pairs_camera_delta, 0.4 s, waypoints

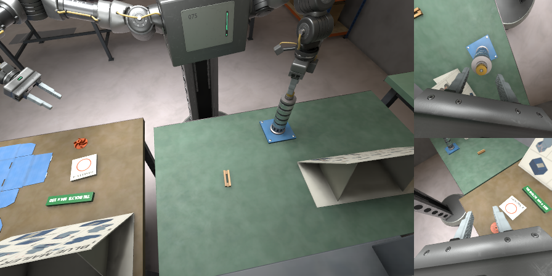R -561 -135 754, 73 52 45, -22 80 -56, 44. L 319 -194 764, 5 58 81, 50 -72 48, 60. Base. Camera 790, -5 -58 -81

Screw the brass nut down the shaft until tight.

R: position x=+0 y=+0 z=+0 | L: position x=+29 y=-73 z=-8
